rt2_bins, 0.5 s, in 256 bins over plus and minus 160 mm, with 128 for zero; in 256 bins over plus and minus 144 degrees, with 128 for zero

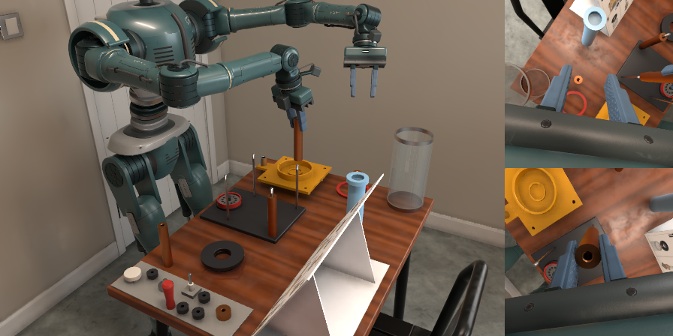R 483 66 297, 8 25 -96, 95 -30 0, 25. L 627 167 381, 19 -46 -87, -93 -38 0, 41. Base. Camera 1029 -1023 818, -48 74 -47, 85 53 -4

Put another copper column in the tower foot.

0 127 128 118 128 128 128 225 128 128 128 128 128 128 160 128 128 128
